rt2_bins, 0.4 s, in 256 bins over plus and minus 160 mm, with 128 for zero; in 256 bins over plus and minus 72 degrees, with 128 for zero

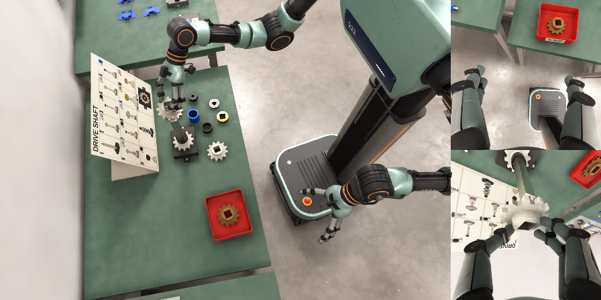R 643 -202 294, 49 35 -80, -42 90 13, 35, tips 0 -27 145, 12 30 147, -12 21 145. L 330 280 203, 50 0 -87, 0 -100 0, 126, tips 0 75 145, 12 -74 147, -12 -74 147. Base. Camera 578 391 1155, -7 -39 -92, -94 32 -7

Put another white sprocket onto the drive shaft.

0 129 139 126 129 128 130 214 128 128 128 128 128 128 128 128 128 128 128 128 128 128 128 0 128 128 128 128 128 128 128 128 128 128 128 128
